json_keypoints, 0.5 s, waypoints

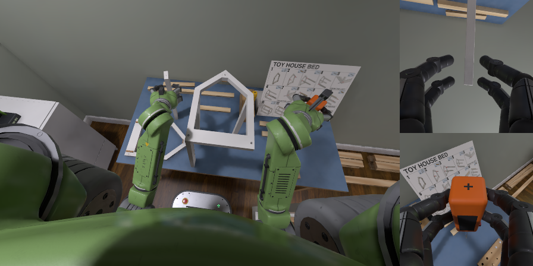R 433 -306 379, 67 -58 -47, -64 -76 3, 34, tips 19 -23 144, 18 28 147, -18 26 146, -18 -24 144. L 511 192 300, 85 15 -51, -18 98 -2, 36, tips 19 26 147, 18 -26 147, -18 -26 147, -18 26 147. Base. Camera 92 8 808, 44 6 -90, 13 -99 0
{"right": {"points": [352.8, -236.5, 435.4, 450.4, -285.4, 378.6, 415.3, -327.0, 380.3], "thumb": [19.1, -22.5, 143.9], "index": [18.4, 28.0, 146.7], "middle": [-18.4, 26.3, 146.0], "ring": [-18.4, -24.3, 143.7]}, "left": {"points": [408.6, 174.3, 361.2, 505.5, 219.3, 299.8, 515.6, 164.6, 301.0], "thumb": [18.8, 25.9, 146.7], "index": [18.4, -25.8, 146.7], "middle": [-18.4, -25.8, 146.8], "ring": [-18.4, 25.7, 146.5]}, "base": [0.0, 0.0, 0.000]}

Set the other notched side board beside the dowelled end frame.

{"right": {"points": [352.9, -236.5, 435.8, 445.9, -291.0, 379.3, 420.1, -321.5, 380.5], "thumb": [19.2, 13.2, 124.0], "index": [16.4, -28.2, 109.6], "middle": [-20.4, -27.7, 111.0], "ring": [-20.4, 26.8, 106.7]}, "left": {"points": [447.8, 175.2, 322.9, 538.7, 229.6, 260.1, 553.6, 176.1, 259.9], "thumb": [18.8, 26.1, 146.7], "index": [18.4, -26.0, 146.8], "middle": [-18.4, -25.5, 146.9], "ring": [-18.4, 25.6, 146.6]}, "base": [0.1, -0.1, 0.000]}
